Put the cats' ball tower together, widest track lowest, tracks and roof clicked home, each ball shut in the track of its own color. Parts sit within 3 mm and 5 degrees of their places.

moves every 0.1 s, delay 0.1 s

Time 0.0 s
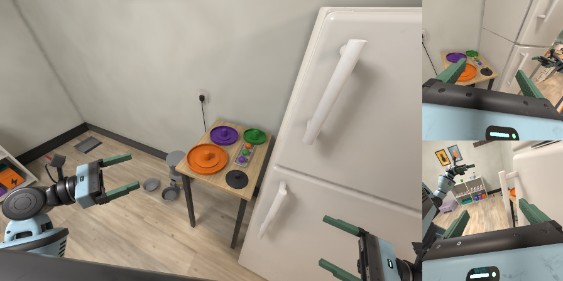C539 R571613291416507554554504584110e600613187 L446589328586506551551500414110e413627237

hold
B500501499
B500504498
B499508495
B499512493
B499516490
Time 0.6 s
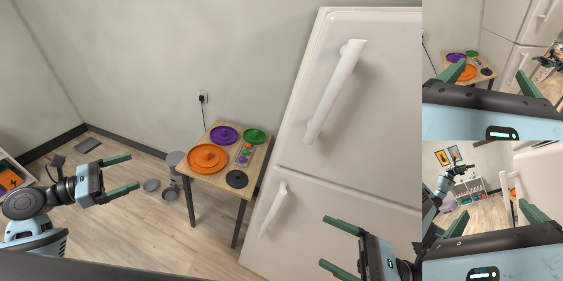C539 R571613291416507554554504584110e600613187 L446589328586506551551500414110e413627237

B498520488
B498523486
B498526484
B498529482
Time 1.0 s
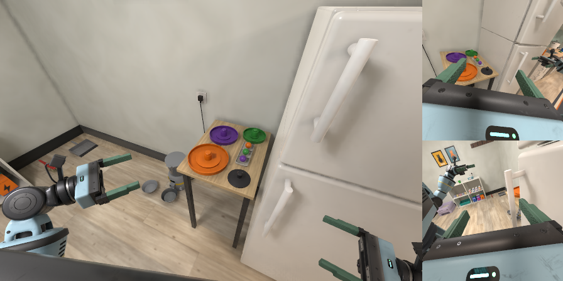C539 R571613291416507554554504584110e600613187 L446589328586506551551500414110e413627237

B498531481
B498533480
B497536478
B497537477
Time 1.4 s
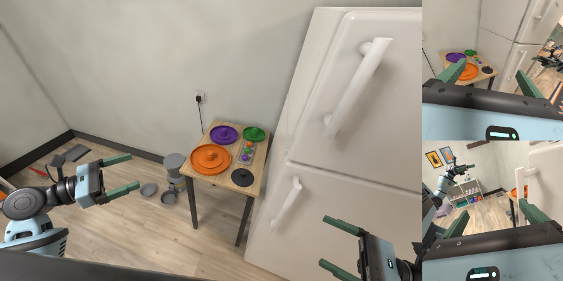C539 R571613291416507554554504584110e597613186 L446589328586506551551500414110e411627238

B497538476
B498539476
B498539476
B498539477
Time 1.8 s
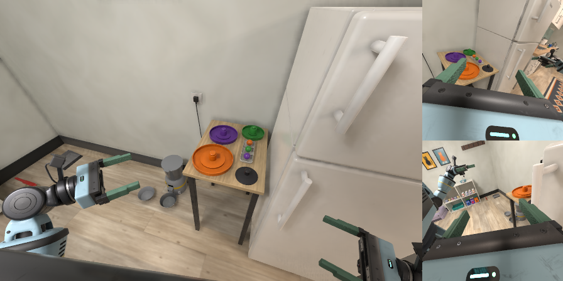C539 R571613291416507554554504584110e600613187 L446589328586506551551500414110e413627237

B497538477
B497537477
B497536478
B498534479
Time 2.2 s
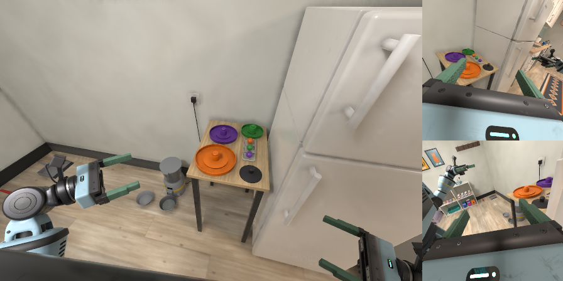C539 R571613291416507554554504584110e598613186 L446589328586506551551500414110e412627238

B498532480
B498529482
B498526484
B498523486
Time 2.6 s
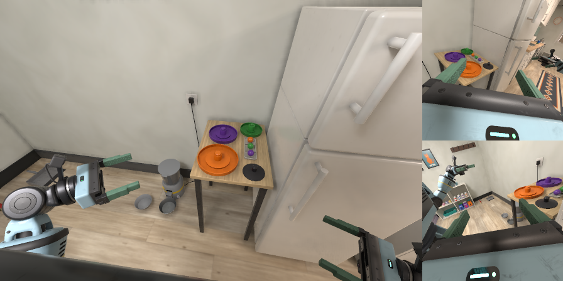C539 R571613291416507554554504584110e600613187 L446589328586506551551500414110e414627237

B498520488
B499516490
B499512492
B499509495
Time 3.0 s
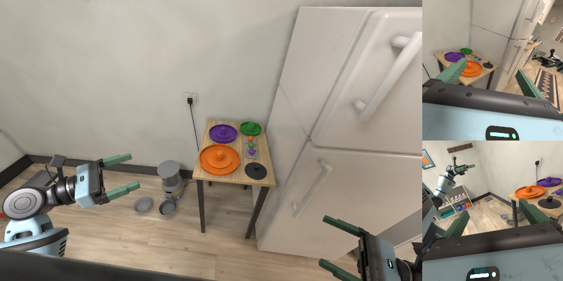C539 R571613291416507554554504584110e600613187 L446589328586506551551500414110e414627237

B500505497
hold
B502503498
B505507497
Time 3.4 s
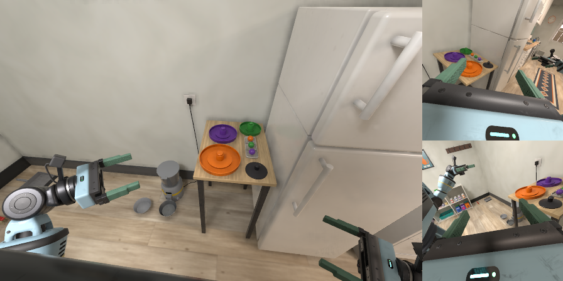C539 R571613291416507554554504584110e600613187 L446589328586506551551500414110e414627237

B508511494
B511514492
B513517491
B516520489
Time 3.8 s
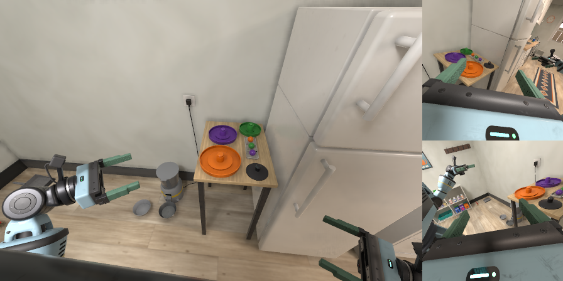C539 R571613291416507554554504584110e600613187 L446589328586506551551500414110e413627237

B518523487
B520526486
B522529485
B524531483
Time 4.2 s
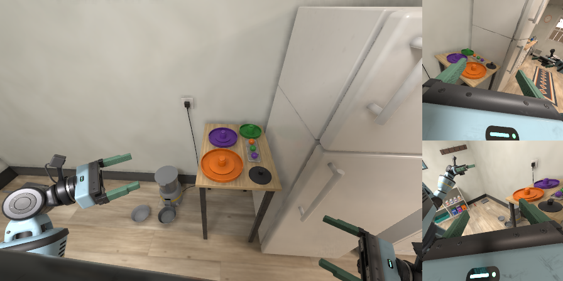C539 R571613291416507554554504584110e600613187 L446589328586506551551500414110e413627237

B526533482
B527535481
B528536480
B529537479
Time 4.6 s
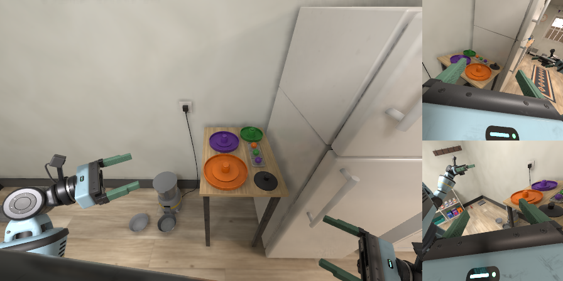C539 R571613291416507554554504584110e598613188 L446589328586506551551500414110e412627239

B530538479
B531539479
B531539479
B531539479
